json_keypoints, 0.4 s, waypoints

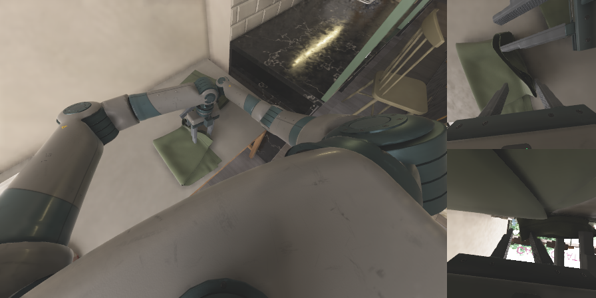R 597 -70 70, -23 95 -22, -97 -24 1, 45. L 475 -104 59, -3 21 -98, 15 -97 -21, 72. Base. Head -28 65. Camera 110 -30 687, 37 -20 -91, -46 -89 0
{"right": {"points": [625.0, -183.7, 97.3, 628.8, -62.4, 70.1, 565.3, -77.9, 70.8]}, "left": {"points": [479.1, -128.9, 175.9, 482.0, -148.5, 49.0, 468.0, -59.8, 68.2]}, "base": [0.0, 0.0, 0.000], "head": [-0.481, 1.131]}

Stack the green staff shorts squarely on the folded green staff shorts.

{"right": {"points": [646.0, -247.0, 123.2, 646.8, -127.7, 88.0, 583.9, -145.0, 88.4]}, "left": {"points": [486.3, -148.9, 214.9, 490.4, -173.2, 88.8, 475.2, -84.0, 104.5]}, "base": [-0.1, -0.2, 0.000]}
